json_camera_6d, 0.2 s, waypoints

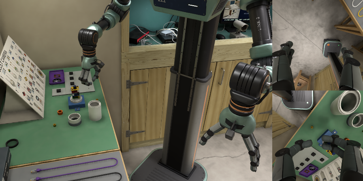R -221 -38 1309, -4 86 51, -51 43 -75, 22, tips 0 -21 129, 12 17 130, -12 17 130. L 258 173 750, -2 85 53, -82 -33 48, 126, tips 0 75 145, 12 -74 147, -12 -74 147. Base. Camera 1627, 3 -85 -53
{"right": {"position": [-0.221, -0.038, 1.309], "rotation": [0.862, 0.286, -0.418, -0.505, 0.429, -0.749], "gripper": 0.022, "thumb": [0.000, -0.021, 0.129], "index": [0.012, 0.017, 0.130], "middle": [-0.012, 0.017, 0.130]}, "left": {"position": [0.258, 0.173, 0.750], "rotation": [-0.579, 0.423, -0.698, -0.815, -0.326, 0.479], "gripper": 0.126, "thumb": [0.000, 0.075, 0.145], "index": [0.012, -0.074, 0.147], "middle": [-0.012, -0.074, 0.147]}, "base": [0.000, 0.000, 0.000]}

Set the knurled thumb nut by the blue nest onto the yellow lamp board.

{"right": {"position": [-0.209, -0.006, 1.340], "rotation": [0.928, 0.217, -0.304, -0.372, 0.467, -0.802], "gripper": 0.018, "thumb": [0.000, -0.019, 0.128], "index": [0.012, 0.016, 0.131], "middle": [-0.012, 0.016, 0.130]}, "left": {"position": [0.258, 0.173, 0.750], "rotation": [-0.579, 0.423, -0.697, -0.815, -0.325, 0.480], "gripper": 0.126, "thumb": [0.000, 0.075, 0.145], "index": [0.012, -0.074, 0.147], "middle": [-0.012, -0.074, 0.147]}, "base": [0.000, 0.000, 0.000]}
